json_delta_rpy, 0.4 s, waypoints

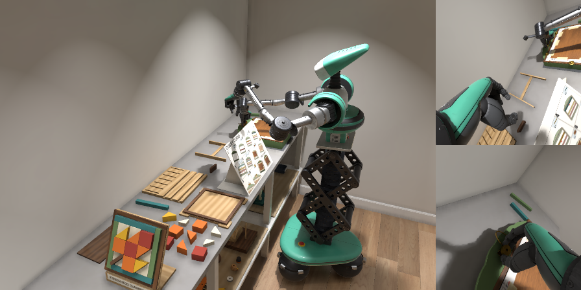R 659 -256 74, 0 0 -100, 20 -98 0, 18, tips 14 30 124, 24 62 125, 6 62 125, -10 43 56, -22 41 51. L 531 237 350, 0 0 -100, -82 57 0, 20, tips 15 -22 124, 15 -71 125, 6 -43 74, -10 -41 66, -21 -39 60. Base. Camera -193 2071 1089, 37 -82 -43, -91 -41 0

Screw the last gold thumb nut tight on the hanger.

{"right": {"position": {"x": 2.0, "y": -1.0, "z": 0.5}, "rotation": {"roll": 0.5, "pitch": -0.2, "yaw": 10.9}, "grip": 0.22, "thumb": {"thumb_x": 0.0, "thumb_y": -1.3, "thumb_z": 0.1}, "index": {"index_x": -0.3, "index_y": 2.4, "index_z": 0.3}, "middle": {"middle_x": 0.0, "middle_y": 2.7, "middle_z": 0.1}, "ring": {"ring_x": -0.1, "ring_y": 0.3, "ring_z": -0.2}, "little": {"little_x": 0.7, "little_y": -0.9, "little_z": 0.7}}, "left": {"position": {"x": 0.9, "y": -0.3, "z": -0.4}, "grip": 0.20, "thumb": {"thumb_x": 0.2, "thumb_y": -0.3, "thumb_z": 0.0}, "index": {"index_x": -0.1, "index_y": -0.4, "index_z": 0.0}, "middle": {"middle_x": -0.1, "middle_y": -0.1, "middle_z": 0.3}, "ring": {"ring_x": -0.1, "ring_y": -0.1, "ring_z": -0.7}, "little": {"little_x": 0.3, "little_y": 0.1, "little_z": 0.1}}}
